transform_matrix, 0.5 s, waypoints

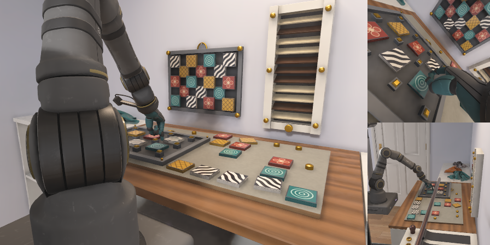R 451 211 54, -10 0 -99, 99 0 -10, 0, tips 28 66 79, 23 92 103, 5 34 54. Base. Camera -115 -268 270, 82 53 -21, 54 -84 -1
matrix: 0.001 0.995 -0.100 0.451 1.000 -0.001 -0.002 0.211 -0.002 -0.100 -0.995 0.054; gripper: 0.000; thumb: 0.028 0.066 0.079; index: 0.023 0.092 0.103; middle: 0.005 0.034 0.054
base: 0.000 0.000 0.000

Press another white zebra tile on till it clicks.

matrix: 0.000 0.994 -0.108 0.517 1.000 0.000 -0.002 0.212 -0.002 -0.108 -0.994 0.025; thumb: 0.028 0.066 0.080; index: 0.024 0.092 0.101
